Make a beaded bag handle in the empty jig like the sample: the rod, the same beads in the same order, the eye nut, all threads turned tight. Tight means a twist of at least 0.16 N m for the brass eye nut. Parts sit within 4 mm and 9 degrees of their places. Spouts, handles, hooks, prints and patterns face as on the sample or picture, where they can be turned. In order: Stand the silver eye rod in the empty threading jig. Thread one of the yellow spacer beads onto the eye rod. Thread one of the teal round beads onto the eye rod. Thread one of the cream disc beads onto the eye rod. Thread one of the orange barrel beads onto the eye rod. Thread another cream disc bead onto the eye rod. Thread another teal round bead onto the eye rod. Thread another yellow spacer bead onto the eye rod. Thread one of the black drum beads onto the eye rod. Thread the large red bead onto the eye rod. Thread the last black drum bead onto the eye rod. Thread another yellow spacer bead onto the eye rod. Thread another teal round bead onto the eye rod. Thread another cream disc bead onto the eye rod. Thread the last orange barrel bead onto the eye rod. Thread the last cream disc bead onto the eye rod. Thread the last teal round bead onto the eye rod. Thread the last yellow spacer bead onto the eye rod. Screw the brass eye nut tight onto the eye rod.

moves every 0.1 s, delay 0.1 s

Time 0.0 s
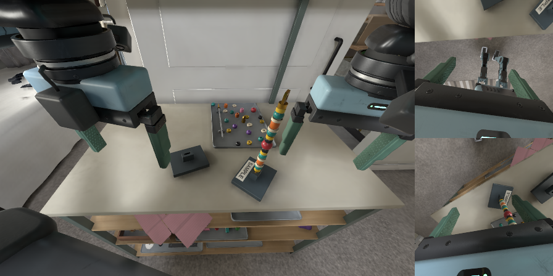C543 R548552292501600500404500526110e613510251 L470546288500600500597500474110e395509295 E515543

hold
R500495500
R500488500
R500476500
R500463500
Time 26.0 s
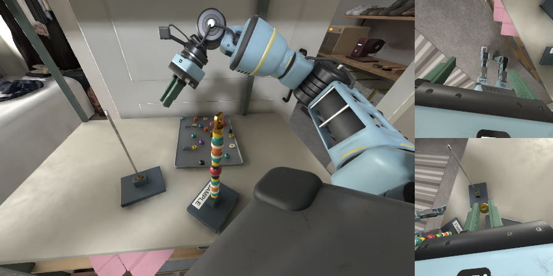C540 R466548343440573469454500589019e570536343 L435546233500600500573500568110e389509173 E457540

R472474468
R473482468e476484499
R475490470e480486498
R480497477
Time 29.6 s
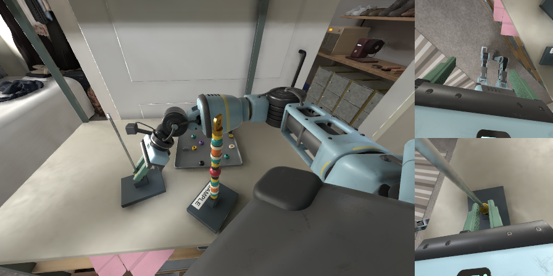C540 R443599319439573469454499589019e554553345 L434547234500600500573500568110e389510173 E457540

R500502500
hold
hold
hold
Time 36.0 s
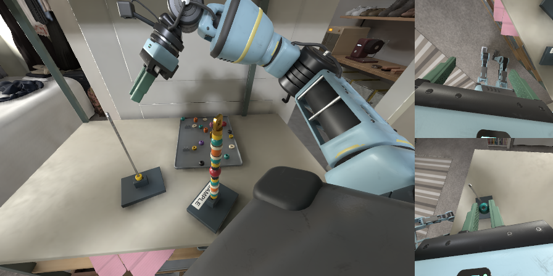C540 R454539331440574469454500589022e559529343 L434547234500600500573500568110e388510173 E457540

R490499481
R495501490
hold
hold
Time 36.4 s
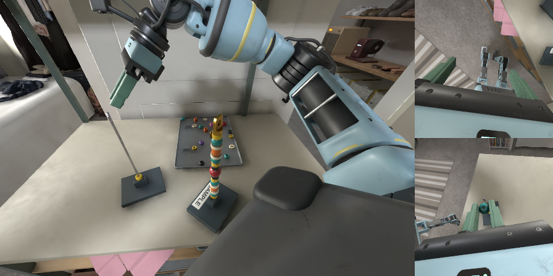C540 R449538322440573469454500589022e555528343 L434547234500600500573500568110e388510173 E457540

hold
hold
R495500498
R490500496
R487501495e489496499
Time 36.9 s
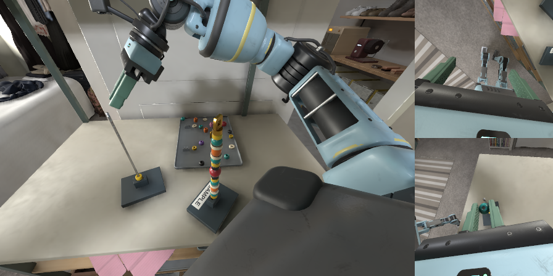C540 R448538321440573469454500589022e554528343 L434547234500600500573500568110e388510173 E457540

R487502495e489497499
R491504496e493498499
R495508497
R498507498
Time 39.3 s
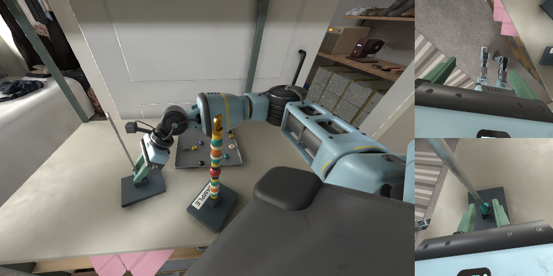C540 R443598319440573469454500589035e554552345 L434547234500600500573500568110e388510173 E457540

hold
hold
hold
R506499503
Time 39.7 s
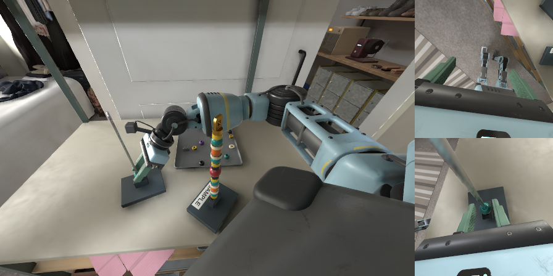C540 R443598319440573469454500589035e554552345 L434547234500600500573500568110e388510173 E457540

R514499507
R526498513
R535497518
R540497523
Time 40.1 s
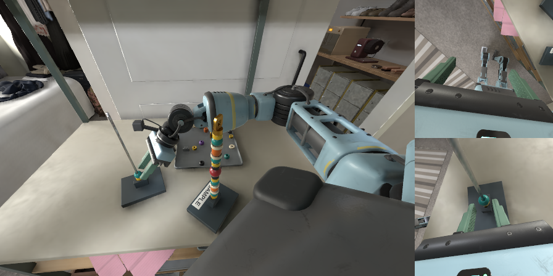C540 R449598322440573469454500589035e560552345 L434547234500600500573500568110e389510173 E457540

R543499525
R544500526
R544500526
R543500526e535495488
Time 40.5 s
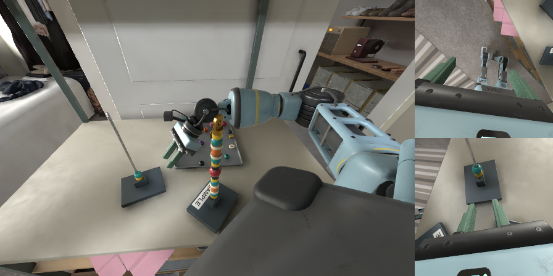C540 R467597333439573469454500589035e578552342 L434547234500600500573499568110e388510173 E457540

R543500526
R543500526
R544500527
R544500526
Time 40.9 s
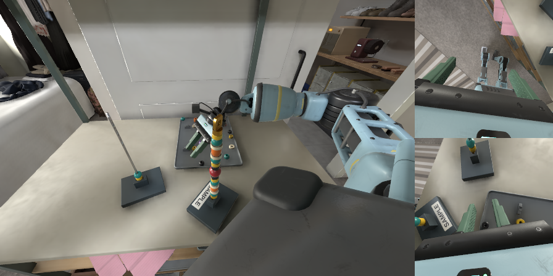C540 R486597344439573469454500589035e593551336 L434547234500600500573499568110e388510173 E457540

R544500526
R543500526
R543500527
R542500526
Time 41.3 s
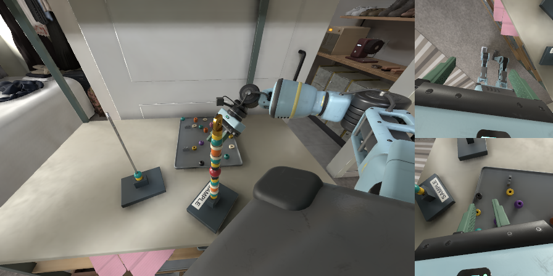C540 R504597356439573468454500589035e603550330 L434547234500600500573500568110e388510173 E457540

R540502524
R531509518
R521516513
R511519507
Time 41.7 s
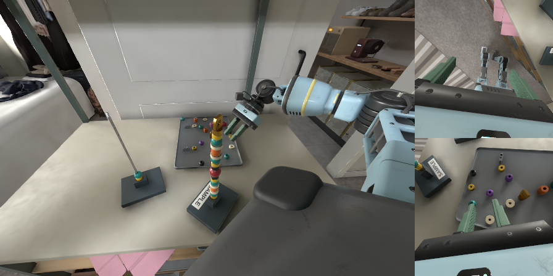C540 R521598366439573468454500589035e608549327 L434547234500600500573500568110e388510173 E457540

R505516503
R501510500
hold
hold
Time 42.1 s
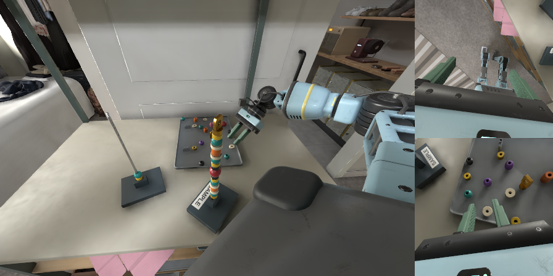C540 R524605368439573468453500589035e607550327 L434547234500600500573500568110e388510173 E457540

hold
R500505500
R500510500
R500514501
R500515501
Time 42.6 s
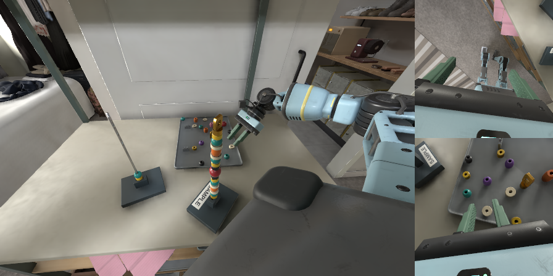C540 R524607368439573468454500589035e607550327 L434547234500600500573500568110e388510173 E457540

R499513500
R500510500
hold
R500502500
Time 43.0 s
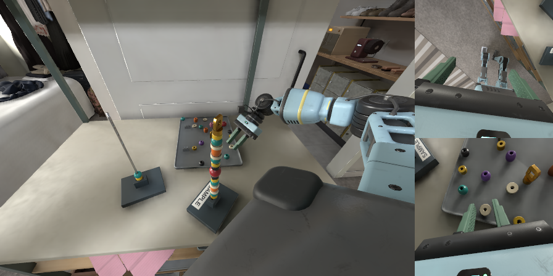C540 R524612368439573468454500589035e606551328 L434547234500600500573500568110e388510173 E457540

hold
R500500500500500500485
hold
hold
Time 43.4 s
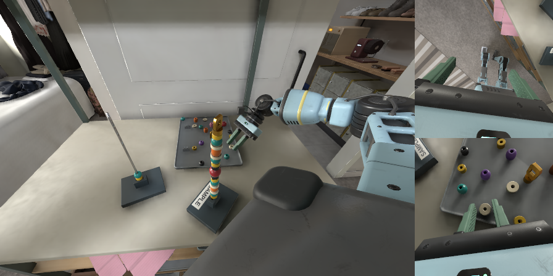C540 R524613368439573468454500589026e606551328 L434547234500600500573500568110e388510173 E457540

hold
hold
R500500500500500500495
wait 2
R500492500
R499483500
R496470498
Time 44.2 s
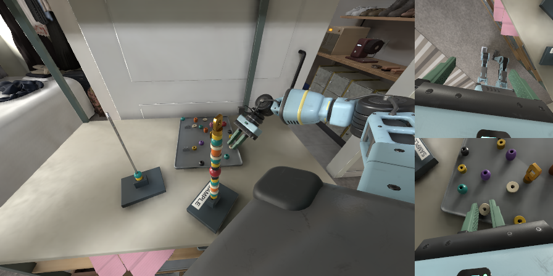C540 R524611368439573468454500589024e607551328 L434547234500600500573500568110e388510173 E457540

R492461495
R483459489
R473462484
R466463480
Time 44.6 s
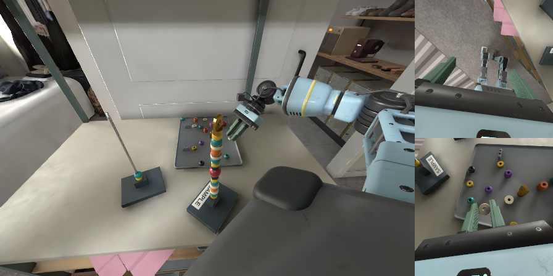C540 R520597366439573469454500589024e607549327 L434547234500600500573500568110e388510173 E457540

R464465479e489495509
R463466478e487493511
R463466478
R464466478
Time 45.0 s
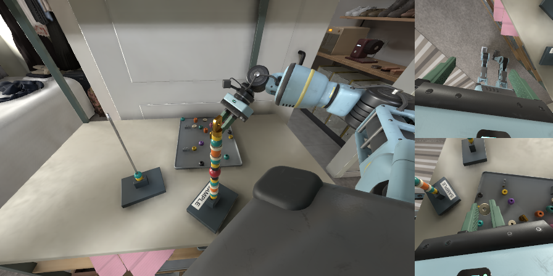C540 R503580355440573469454500589024e601547332 L434548234500600500573500568110e388510174 E457540

R464465479
R463466479
R463466478
R464465478
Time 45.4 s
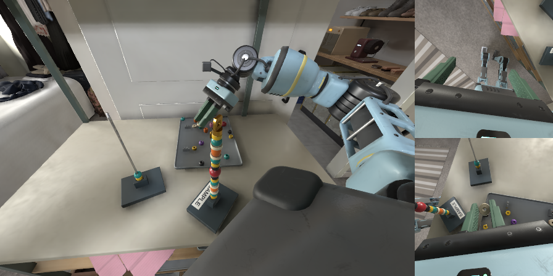C540 R488565346440573468454500589024e590544338 L434548234500600500573500568110e388510173 E457540

R464465479e467484513
R464465479
R464466479
R463468479
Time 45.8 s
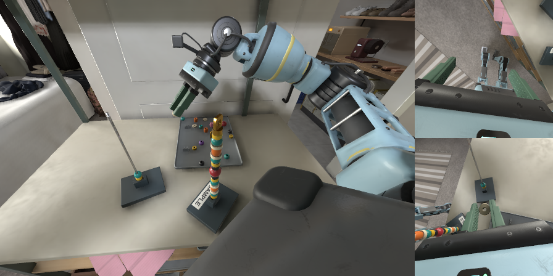C540 R474551337440573468454500589024e579538341 L434547234500600500573500568110e388510173 E457540

R462470478
R462478477
R464488479e467484500
R471496484e475489499
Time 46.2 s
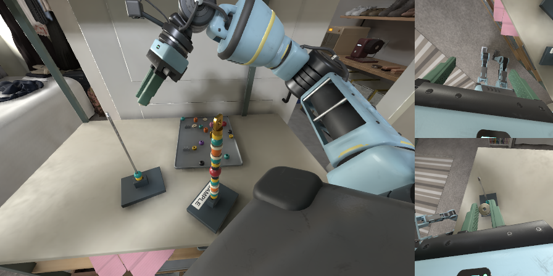C540 R458539327440573468453500589024e563531343 L434547234500600500573500568110e389509173 E457540

R481499489
R491502494
hold
hold
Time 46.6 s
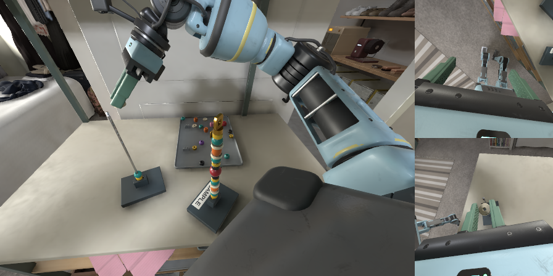C540 R449538322440573469454500589024e555528343 L434547234500600500573500568110e389509173 E457540

hold
hold
R495500498
R490500496
R486501494
